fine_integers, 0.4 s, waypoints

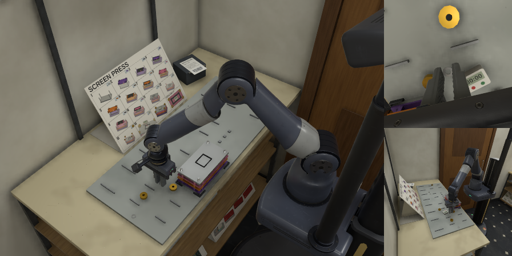R 499 250 50, 0 0 -100, 100 0 0, 15. Base. Camera -94 852 1153, 42 -57 -71, -80 -60 -1
49873,24995,5035,22218,22184,5,1545,0,0,0

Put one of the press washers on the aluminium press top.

46383,21302,10883,22298,22179,-30,1327,16,35,-2
